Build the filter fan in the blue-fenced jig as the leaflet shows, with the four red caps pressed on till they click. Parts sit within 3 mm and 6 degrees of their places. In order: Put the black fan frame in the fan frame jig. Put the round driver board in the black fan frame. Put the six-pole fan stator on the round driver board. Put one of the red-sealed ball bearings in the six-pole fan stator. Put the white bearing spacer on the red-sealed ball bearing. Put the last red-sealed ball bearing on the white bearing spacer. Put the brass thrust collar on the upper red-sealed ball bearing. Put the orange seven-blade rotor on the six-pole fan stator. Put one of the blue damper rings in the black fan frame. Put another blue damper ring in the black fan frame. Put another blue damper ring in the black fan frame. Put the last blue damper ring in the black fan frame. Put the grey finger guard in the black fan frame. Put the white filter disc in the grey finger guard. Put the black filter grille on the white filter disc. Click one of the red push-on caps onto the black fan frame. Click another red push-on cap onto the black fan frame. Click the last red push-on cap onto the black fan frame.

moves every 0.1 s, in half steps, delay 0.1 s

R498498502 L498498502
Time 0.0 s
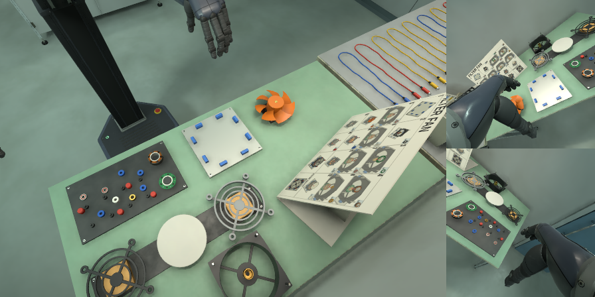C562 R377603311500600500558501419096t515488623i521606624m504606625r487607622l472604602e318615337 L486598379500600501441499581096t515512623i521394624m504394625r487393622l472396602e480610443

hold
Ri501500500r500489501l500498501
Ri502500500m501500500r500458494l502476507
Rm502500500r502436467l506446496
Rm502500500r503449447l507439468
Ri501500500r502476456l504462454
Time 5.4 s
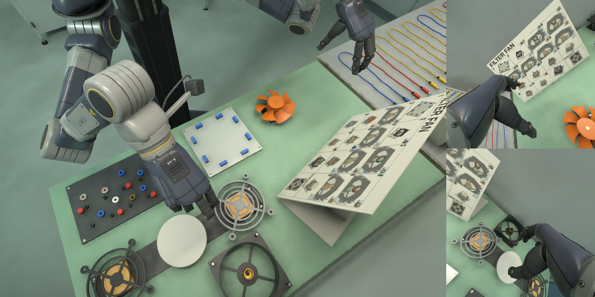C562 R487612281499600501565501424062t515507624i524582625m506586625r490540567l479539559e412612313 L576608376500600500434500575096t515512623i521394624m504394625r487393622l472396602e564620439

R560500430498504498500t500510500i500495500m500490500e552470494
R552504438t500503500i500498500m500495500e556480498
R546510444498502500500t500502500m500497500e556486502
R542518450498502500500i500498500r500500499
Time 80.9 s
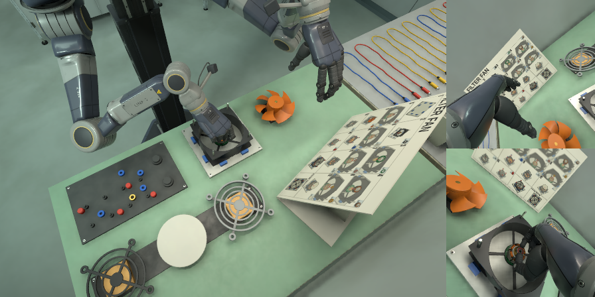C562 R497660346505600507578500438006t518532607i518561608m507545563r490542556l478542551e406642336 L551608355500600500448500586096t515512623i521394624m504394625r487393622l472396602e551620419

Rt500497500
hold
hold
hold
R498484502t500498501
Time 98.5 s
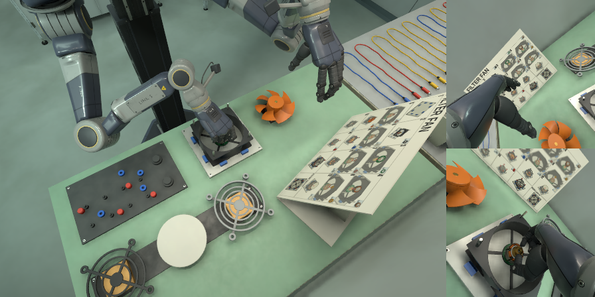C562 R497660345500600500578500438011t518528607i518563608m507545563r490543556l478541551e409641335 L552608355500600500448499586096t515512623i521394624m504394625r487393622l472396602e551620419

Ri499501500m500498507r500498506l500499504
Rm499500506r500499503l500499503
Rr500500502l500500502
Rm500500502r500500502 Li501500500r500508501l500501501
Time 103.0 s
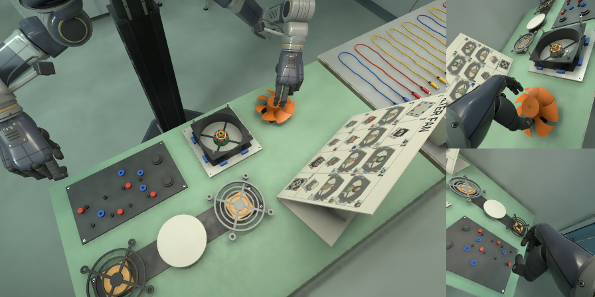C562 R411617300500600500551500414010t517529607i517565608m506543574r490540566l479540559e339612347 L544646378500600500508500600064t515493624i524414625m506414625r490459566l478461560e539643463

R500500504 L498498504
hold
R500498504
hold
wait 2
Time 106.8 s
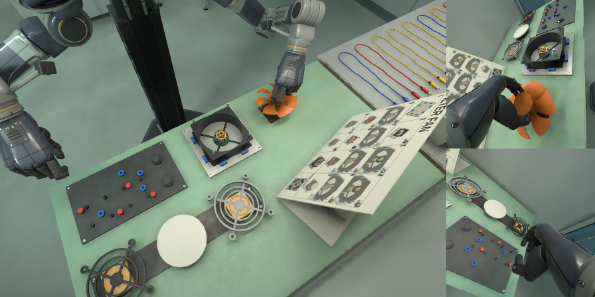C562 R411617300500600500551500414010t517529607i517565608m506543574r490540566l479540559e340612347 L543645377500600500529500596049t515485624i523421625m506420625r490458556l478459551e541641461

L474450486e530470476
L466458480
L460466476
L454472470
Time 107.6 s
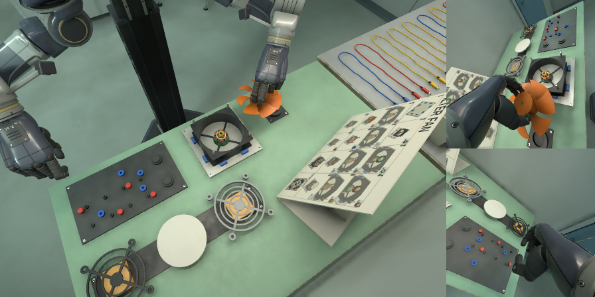C562 R411617300500600500551500414010t517529607i517565608m506543574r490540566l479540559e340612347 L527631366500600501529500596049t515485624i524421625m506421625r490457556l478458551e551630446

L418500448e502482428
L418506448e496486426
L422510450
L436514460
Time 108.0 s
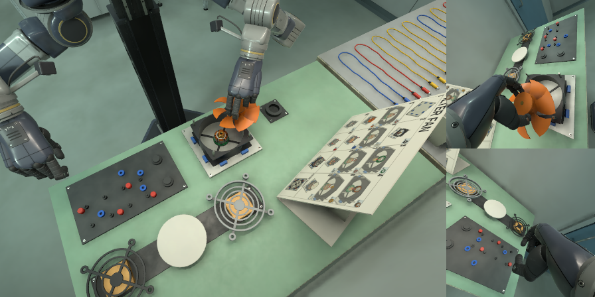C562 R411617300500600500551500414010t517529607i517565608m506543574r490540566l479540559e339612347 L507632353500600501529499596049t515485624i524421625m506421625r490457556l478458551e552626430

L452520472
L472530486
L488536496
L496536500
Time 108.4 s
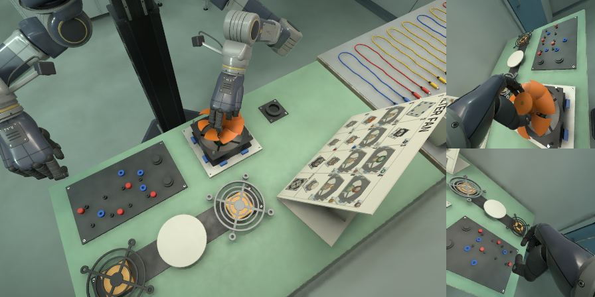C562 R411617300500600500551500414010t517529607i517565608m506543574r490540566l479540559e339612347 L498637347500600501529499596049t515485624i524421625m506421625r490457556l478458551e549627421

L500530502
L502516504
L500504504
hold
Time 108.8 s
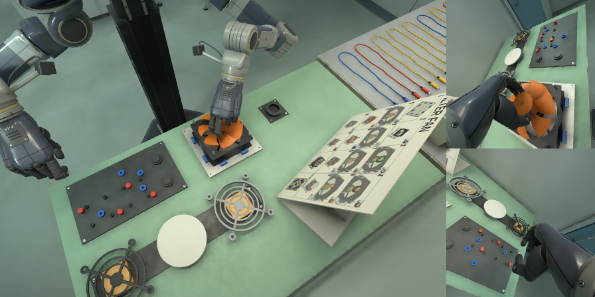C562 R411617300500600500551500414010t517529607i517565608m506543574r490540566l479540559e339612347 L497643347500600500529500596049t515485624i524421625m506421625r490457556l478458551e547632424

L500498502
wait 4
L502506502498500498500
L504512502e502504510
L502514502e500506510
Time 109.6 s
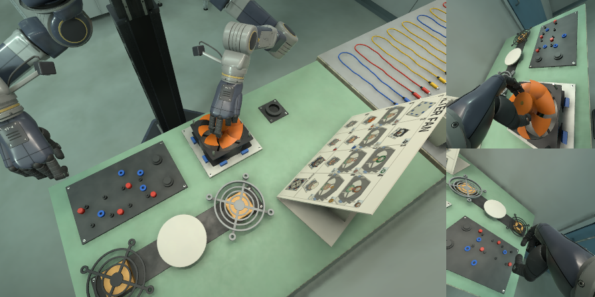C562 R411617300500600500551500414010t517529607i517565608m506543574r490540566l479540559e339612347 L497644346501600500529500596049t515485624i524421625m506421625r490457556l478458551e547632424

L502518504e496510512
L500528502e494518516
L500538502e490522518
L500538502e490522518
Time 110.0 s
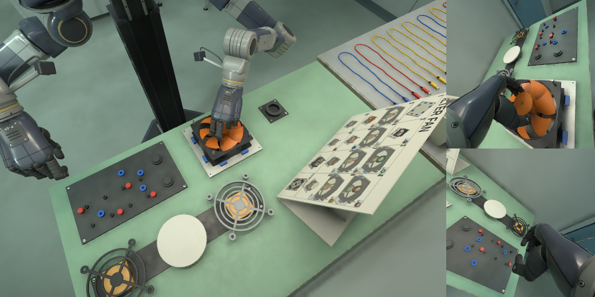C562 R411617300500600500551500414010t517529607i517565608m506543574r490540566l479540559e339612347 L498649346501600499529500596049t515485624i524421625m506421625r490457556l478458551e546634427

L500530502t501489499i499506500m500506499
L500516504t500496500i500502500m500502500
Lt500501500i500499500m500499500
L502500502t500502500i500498500m500498500
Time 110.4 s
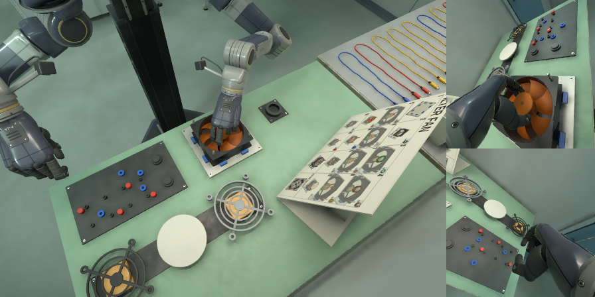C562 R411617300500600500551500414010t517529607i517565608m506543574r490540566l479540559e339612347 L498655346501600499529500596050t515486624i524421625m506420625r490457556l478458551e544638430

Lt500503500i500497500m500497500
Lt500504500i500496500m500496500
Lt500505500i500496500r500500503l500501504
Lt500503500r500501504l500501503
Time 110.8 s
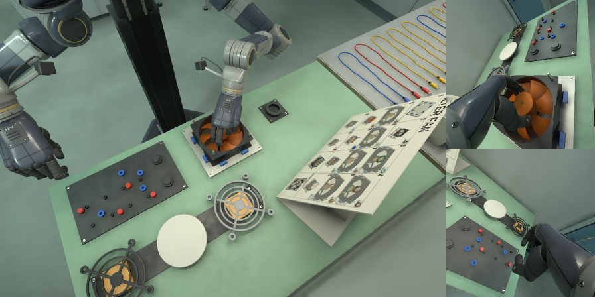C562 R411617300500600500551500414010t517529607i517565608m506543574r490540566l479540559e339612347 L498655346501600500529500596057t515489624i524417625m506417625r490457556l478458551e544638430

Lr500502507l501502506
Li499500500r500501504l500500503
Lr500499503l500499503
Lr500500502l500500502
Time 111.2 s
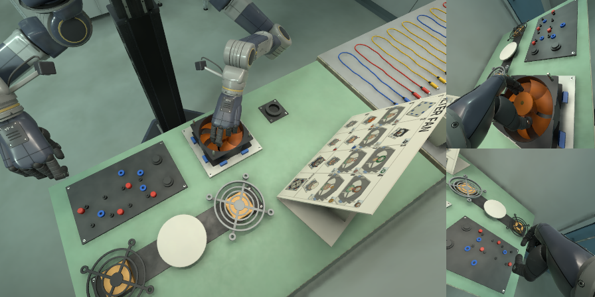C562 R411617300500600500551500414010t517529607i517565608m506543574r490540566l479540559e339612347 L498655346501600499529500596062t515492624i524415625m506415625r490459561l478460555e544638430

Ll501500502
Lr500500502
Lr500500502l501500501
R500496500t500499500i500501500 L500496502l500501501
R502490488 L500482502r500501501
R504486474e504482486 L500464504l500501501
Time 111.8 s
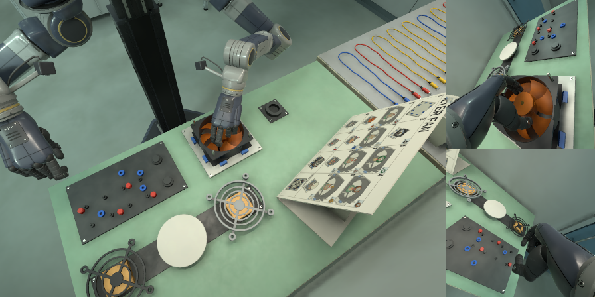C562 R411617300500600500551500414010t517529607i517565608m506543574r490540566l479540559e340612347 L498655346501600499529500596062t515492624i523415625m506415625r490459566l479460559e544638430

R504490464500498500500 L502452506500496500500
R502498462 L508444508500490500500
R502508468 L514444512500486500500
R502520476498498500500 L524450518500486500500
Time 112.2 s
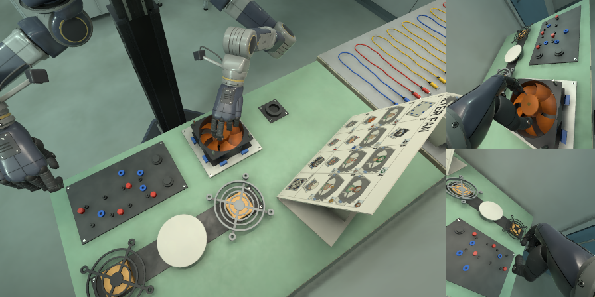C562 R412615292500600500552500415011t517528607i517566608m506543574r490540566l479540559e341609343 L499645347501600499526500597062t515492624i523415625m506415625r490460566l478461560e547633426

R502536482 L532456526500486500500
R502552486500496500500 L542462532500482500500e518480522
R502568488500496500500 L550468538500480500500e518484534
R502584490500496500500 L558474542500478500500e514492542
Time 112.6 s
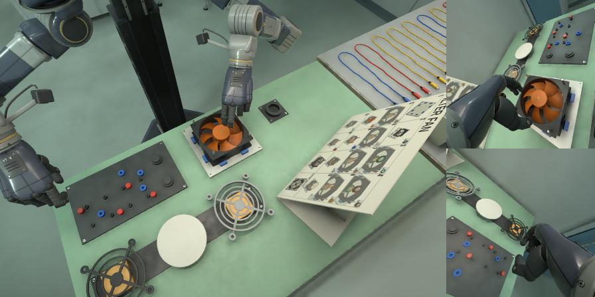C562 R412624287500600500554500416011t517528607i517566608m506543574r490540566l479540559e343615344 L506635352501600499513501599062t515492624i523415625m506415625r490460566l478461560e550628428

R500596492498496500500 L566480548500476500500e510500552
R500600494498494500500 L574484554500472500500e506504560
R500592500 L580490558502470500500e502508566
R500580502500496500500 L584496560502468500500e496510568
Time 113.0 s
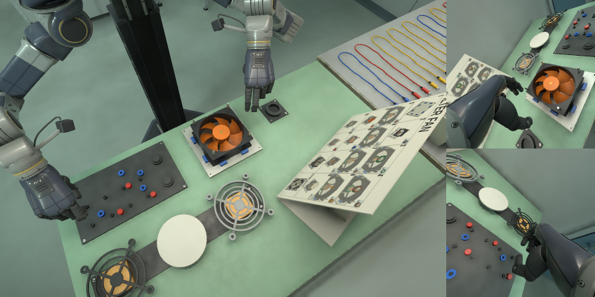C562 R412644285500600500557500418011t517528607i517566608m506543574r490540566l479540559e344628351 L520631362501600499494501600062t515492624i523415625m506415625r490460566l478461560e552628440

R500560502 L584498560500468500500e490514568
R500540502 L586500562500468500500e484514566
R500518502 L586500562500468500500e482512562
L584502560502470500500e482510556
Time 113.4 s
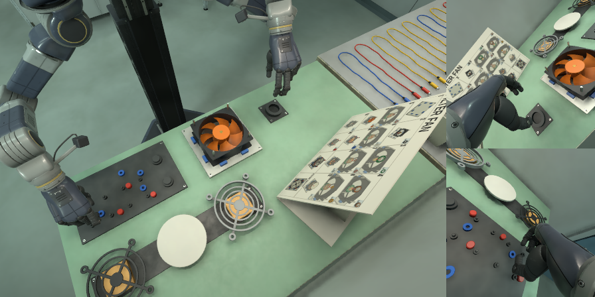C562 R413659285500600501559500419011t517528607i517566608m506543574r490540566l479540559e345635357 L539630375501600499470501595062t515492624i523415625m506415625r490460566l478461560e550631456

L578502556502476500500e482508546
L566504548500480500500e482508538
L546506534500486500500
L530506522500492498500
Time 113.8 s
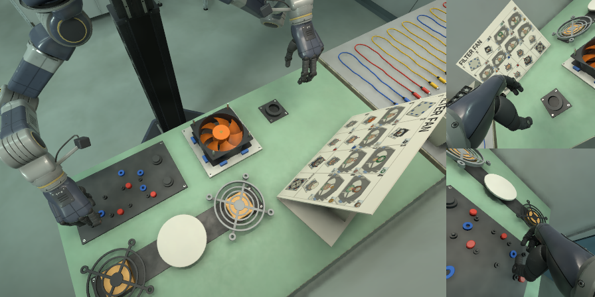C562 R413659285500600500559500419011t517528607i517566608m506543574r490540566l479540559e346635357 L555631386500600500453500588062t515492624i523415625m506415625r490460566l478461560e546634467

R498500500 L514504512500496498500
hold
hold
hold
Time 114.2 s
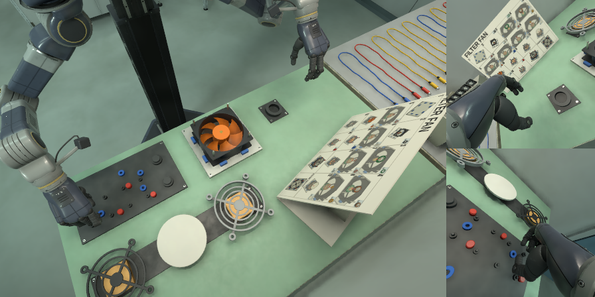C562 R413659284500600500559500419011t517528607i517566608m506543574r490540566l479540559e346635357 L561632391500600500448501586062t515492624i523415625m506415625r490460566l478461560e544635469

hold
hold
R500498502
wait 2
R498518502498498498500
R498536502
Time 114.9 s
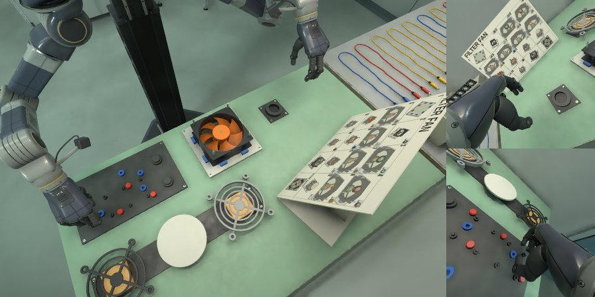C562 R413660284500600500559500419011t517528607i517566608m506543574r490540566l479540559e346635357 L561632390500600500448501586062t515492624i523415625m506415625r490460566l478461560e544635469

R498542502
R500536500e504512510
R500522500
R498510502t500504500i500495500
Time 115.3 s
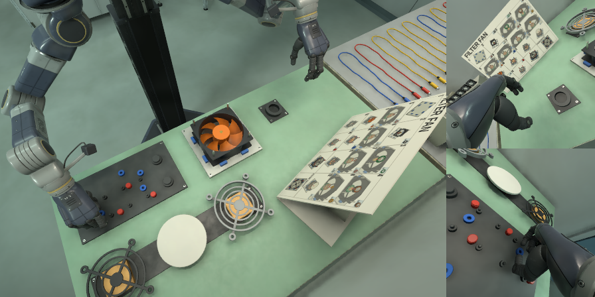C562 R413668284501600500559499420011t517528607i517566608m506543574r490540566l479540559e347640361 L561632390500600500448501586062t515492624i523415625m506415625r490460566l478461560e544635469

Rt500505500
R500500502i501495500
Rt500501500
Rt500499499i500497498m500500499r500500499
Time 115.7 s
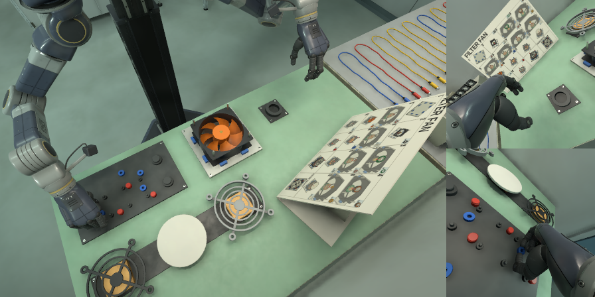C562 R413669284501600500559499420006t517532607i518562609m506543574r490540566l479540559e347640361 L561632390500600500448501586062t515492624i523415625m506415625r490460566l478461560e544635469

Rt501501498i501496498m500500497r500500497l500500498
R498500502
Rt501504499i501496499m500500497r500500497l500500497
Rm500500497r500500497
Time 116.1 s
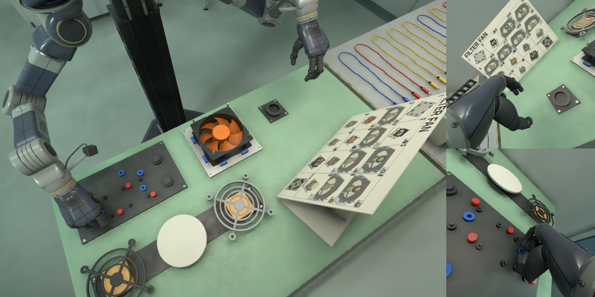C562 R413669284501600500559499420006t518532606i519561608m506544572r490540564l479540557e347640361 L561632390500600500448501586062t515492624i523415625m506415625r490460566l478461560e544635469

Ri500495498m500500497l501501498
Rm500500497r500500497l501501498
Rm500500497l500501498
hold
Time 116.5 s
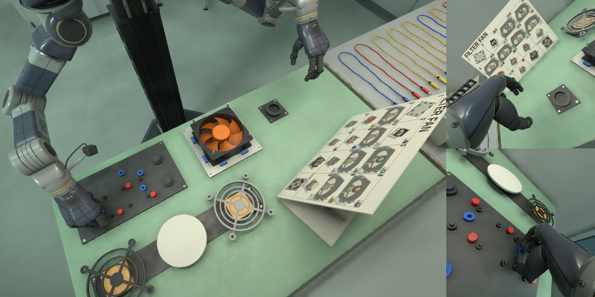C562 R413669284501600500559499420006t518532606i518561608m506544568r491540561l479540555e347640361 L561632390500600500448501586062t515492624i523415625m506415625r490460566l478461560e544635469

Rm500501497r499501498l500500498
R498500500
hold
hold
R498494502t499503498r500501499l500501500
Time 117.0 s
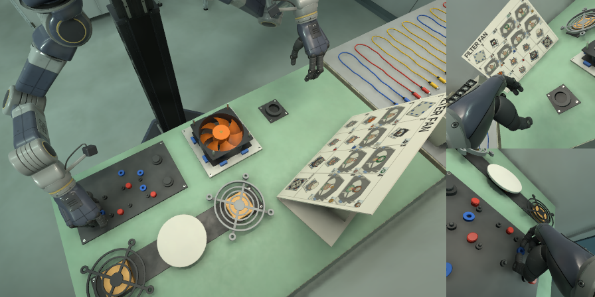C562 R412669284501600500559499420006t518532606i518561608m506545565r490541558l479541553e347640361 L561632390500600500448501586062t515492624i523415625m506415625r490460566l478461560e544635469

R500486502
R502466502
R504450504
R512444508500498500500
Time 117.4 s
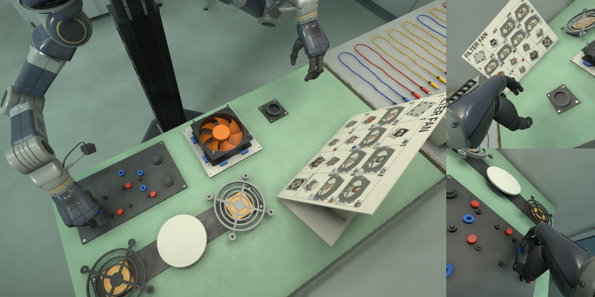C562 R413666284501600500559499420006t518532606i518561608m506545564r490542557l478542552e346639360 L561632390500600500448501586062t515492624i523415625m506415625r490460566l478461560e544635469

R524444514500496500500e496470468
R536448522500496500500e500470466
R546454526500496500500
R558462532500496500500
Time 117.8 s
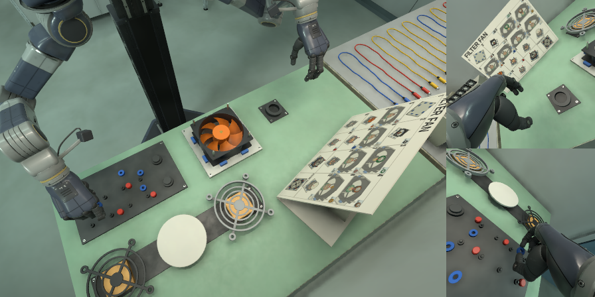C562 R418654287501600499561499421006t518532606i518561608m506545564r490542557l478542552e346633354 L561632390500600500448501586062t515492624i523415625m506415625r490460566l478461560e544635469

R568466538500496500500
R578472544500494500500e532480450
R586476548500494500500e540480446
R590482550500494500500e552484446
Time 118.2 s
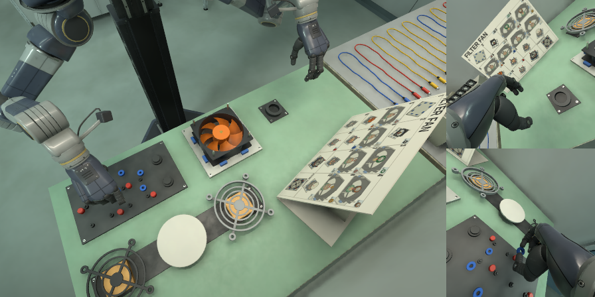C562 R433646295500600499564499423006t518532606i518561608m506545564r490542557l478542552e351629344 L561632390500600500448501586062t515492624i523415625m506415625r490460566l478461560e544635469

R592486550502492498500e560484448
R592490552502492498500e568486450
R592494552500494500500e576486452
R592498552498494500500e582486456
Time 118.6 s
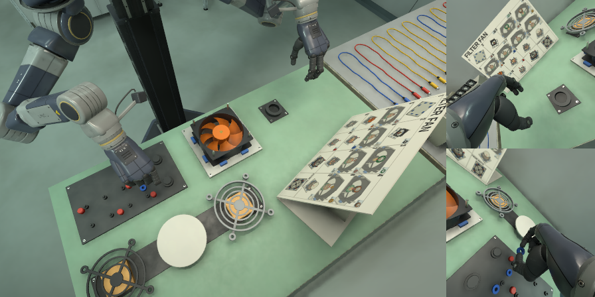C562 R454643306501600500568500427006t518532606i518561608m506545564r490542557l478542552e364625332 L561632390500600500448501586062t515492624i523415625m506415625r490460566l478461560e544635469

R592498550500492500500e586486462
R592498550500492498500e590486470
R592498550500492498500e592486478
R590500552500494498500e594486486
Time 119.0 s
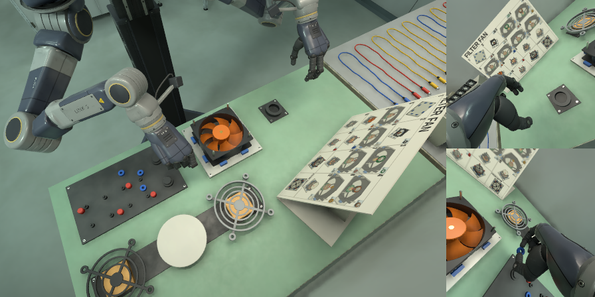C562 R475643317500600500572500430006t518532606i518561608m506545564r490542557l478542552e384622323 L561632390500600500448501586062t515492624i523415625m506415625r490460566l478461560e544635469

R590500552500494498500e596484492
R590500552500494500500e596484498
R590502550500494500500e596484506
R588502548500494498500e590486514
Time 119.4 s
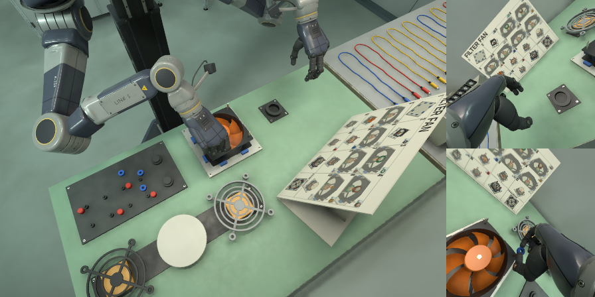C562 R496643329500600500575500434006t518532606i518561608m506545564r490542557l478542552e405618321 L561632391500600500448501586062t515492624i523415625m506415625r490460566l478461560e544635469

R582502546500494498500e582488520
R568502540e568488520
R552504530498498498500
R530510518500498498500
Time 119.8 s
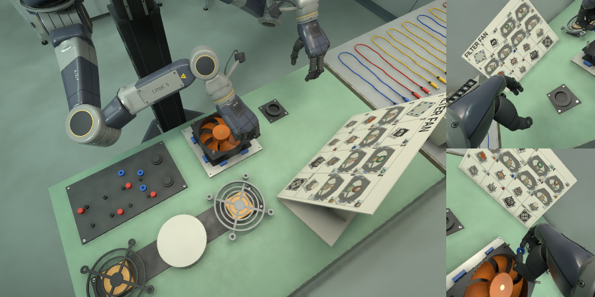C562 R514644338500600500578500437006t518532606i518561608m506545564r490542557l478542552e424615325 L561632391500600500448501586062t515492624i523415625m506415625r490460566l478461560e544635469

R510514508500498498500
R500510502
hold
hold
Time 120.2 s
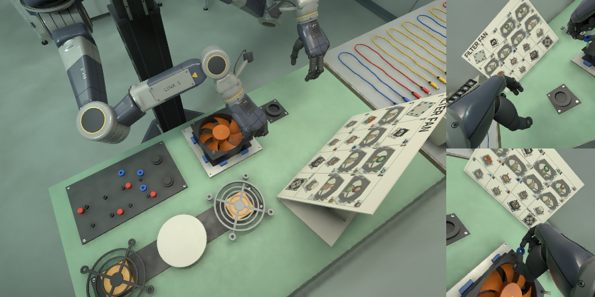C562 R519646341500600500578500438006t518532606i518561608m506545564r490542557l478542552e427616327 L561632391500600500448501586062t515492624i523415625m506415625r490460566l478461560e544635469

R498498502
hold
hold
hold
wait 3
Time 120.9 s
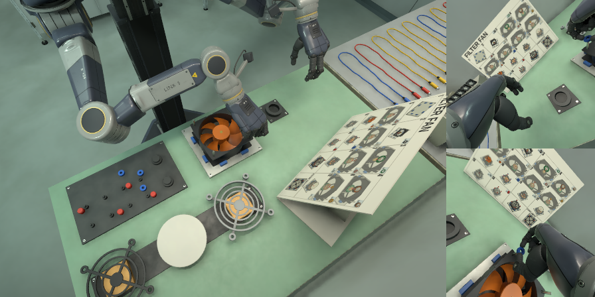C562 R519646341501600500578499438006t518532606i518561608m506545564r490542557l478542552e427616327 L561632391500600500448501586062t515492624i523415625m506415625r490460566l478461560e544635469

R496498500
hold
R496498500
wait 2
R498504502
R496510502
R496514502
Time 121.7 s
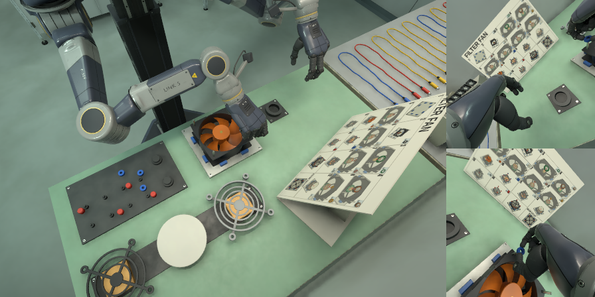C562 R519647341501600500578499438006t518532606i518561608m506545564r490542557l478542552e427616327 L561632391500600500448501586062t515492624i523415625m506415625r490460566l478461560e544635469

R498514500
R498522500
R498530500
R496528500
